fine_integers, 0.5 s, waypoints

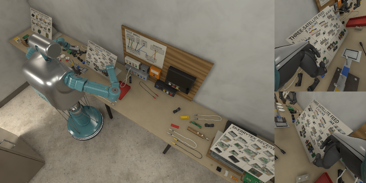R 411 -199 179, -14 23 -96, 84 54 0, 11, tips 18 29 107, 17 66 108, 7 43 74. L 407 205 179, -14 -22 -97, -85 53 0, 10, tips 17 -29 107, 18 -65 107, 6 -43 74. Base. Camera -267 -1014 1418, 45 30 -84, 56 -83 1
41149,-19929,17889,-13922,-25407,-1934,1070,1771,2860,10681,1747,6557,10806,668,4305,7354,40680,20459,17858,14062,-25430,1804,1040,1748,-2905,10650,1779,-6541,10745,632,-4349,7445,0,0,0

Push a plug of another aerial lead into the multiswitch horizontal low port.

41105,-19721,17952,-13937,-25427,-1901,1077,1733,2860,10641,1742,6529,10828,667,4360,7330,40651,20666,17833,14050,-25418,1852,1058,1728,-2813,10627,1775,-6555,10751,633,-4340,7445,-121,11732,2
